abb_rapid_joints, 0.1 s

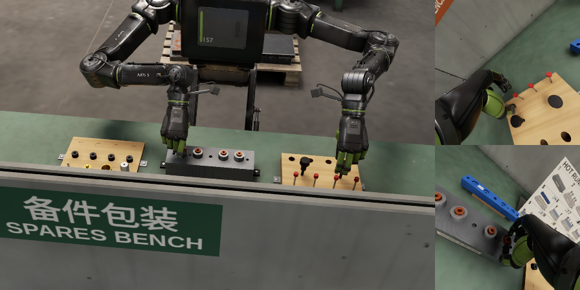R joints 68 32 -70 112 38 -91 71, 505 -80 868, 3 1 -100, 100 0 3, 13, tips 17 27 105, 17 66 108, 6 44 67, -10 40 60, -21 37 55. L joints 88 64 -79 92 71 -67 31, 570 364 939, 0 0 -100, -100 -1 0, 37, tips 15 -21 124, 24 -73 125, 6 -72 125, -10 -40 66, -21 -39 59. Torso joints 332. Base. Camera 1545 74 1869, -73 -3 -68, -8 100 4
T_ROB_R: MoveAbsJ [68.4,31.9,-70.1,112.4,38.4,-91.4,70.6], vmax, fine, tool0;
T_ROB_R: g_MoveTo 13.1;
T_ROB_R: Set_thumb [17.4,26.6,105.1];
T_ROB_R: Set_index [17.4,65.6,107.6];
T_ROB_R: Set_middle [6.4,43.8,66.5];
T_ROB_R: Set_ring [-9.8,40.0,59.8];
T_ROB_R: Set_little [-20.6,36.6,55.4];
T_ROB_L: MoveAbsJ [88.0,63.6,-78.8,91.8,70.9,-67.0,30.9], vmax, fine, tool0;
T_ROB_L: g_MoveTo 36.5;
T_ROB_L: Set_thumb [14.7,-20.8,124.1];
T_ROB_L: Set_index [23.6,-72.7,125.1];
T_ROB_L: Set_middle [6.4,-72.1,125.3];
T_ROB_L: Set_ring [-9.7,-40.1,66.2];
T_ROB_L: Set_little [-21.4,-39.2,59.3];
Set_torso [332.1];
Set_base [0.0,0.0,0.0];

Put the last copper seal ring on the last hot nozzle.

T_ROB_R: MoveAbsJ [68.7,31.8,-69.9,112.4,38.6,-91.6,70.5], vmax, fine, tool0;
T_ROB_R: g_MoveTo 14.3;
T_ROB_R: Set_thumb [16.7,25.4,106.1];
T_ROB_R: Set_index [17.1,65.4,107.5];
T_ROB_R: Set_middle [6.4,43.8,66.3];
T_ROB_R: Set_ring [-10.0,40.2,60.3];
T_ROB_R: Set_little [-20.0,36.5,55.4];
T_ROB_L: g_MoveTo 36.3;
T_ROB_L: Set_thumb [14.6,-21.0,124.1];
T_ROB_L: Set_index [23.4,-72.7,125.1];
T_ROB_L: Set_middle [6.4,-72.0,125.3];
T_ROB_L: Set_ring [-9.7,-40.1,66.3];
T_ROB_L: Set_little [-21.2,-39.2,59.4];
Set_base [-0.2,-0.2,0.0];
